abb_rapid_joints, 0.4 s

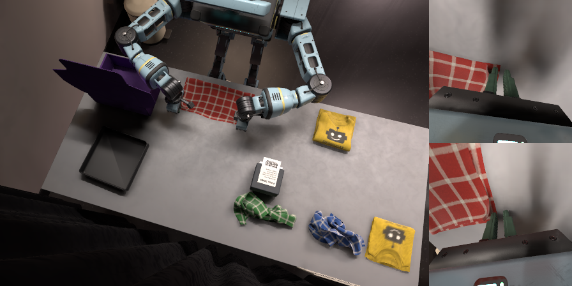R joints 125 34 -91 97 -90 91 -28, 540 -159 817, 0 -3 -100, 100 2 0, 14. L joints 120 36 -85 99 87 -93 -27, 536 162 817, 0 0 -100, 100 1 0, 13. Torso joints 292. Base. Camera 1040 232 2142, -28 -12 -95, -29 96 -4
T_ROB_R: MoveAbsJ [124.6,34.1,-90.8,97.2,-90.3,90.9,-27.8], vmax, fine, tool0;
T_ROB_R: g_MoveTo 13.8;
T_ROB_L: MoveAbsJ [120.2,35.6,-84.7,98.6,87.4,-93.4,-26.6], vmax, fine, tool0;
T_ROB_L: g_MoveTo 13.5;
Set_torso [291.9];
Set_base [0.0,0.0,0.0];

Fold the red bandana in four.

T_ROB_R: MoveAbsJ [124.6,33.4,-90.7,95.6,-90.4,90.9,-28.8], vmax, fine, tool0;
T_ROB_L: MoveAbsJ [120.1,34.8,-84.6,96.3,87.1,-93.4,-28.0], vmax, fine, tool0;
Set_base [0.0,0.2,0.0];
